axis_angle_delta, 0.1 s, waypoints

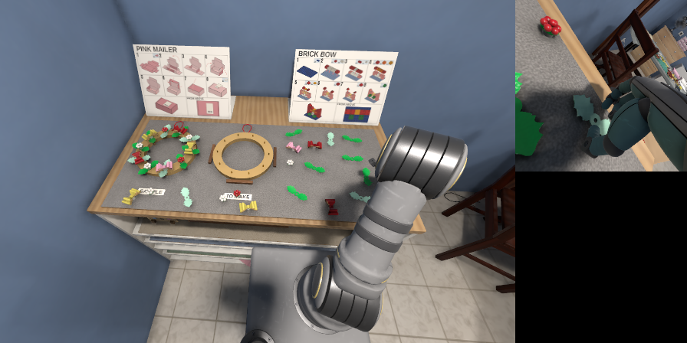R 406 -300 863, 0 0 -100, 29 -96 0, 17, tips 14 19 91, 14 61 91, 5 37 62. Base. Camera 12 162 1503, 58 3 -81, 6 -100 0

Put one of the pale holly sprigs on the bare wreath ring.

position: 0.0 0.0 -0.5; rotation: -0.83 -0.01 -0.56 0.4; gripper: 1.7; thumb: 0.0 0.0 0.0; index: 0.0 0.0 0.0; middle: 0.0 0.0 -0.1
base: 0.0 0.0 0.0
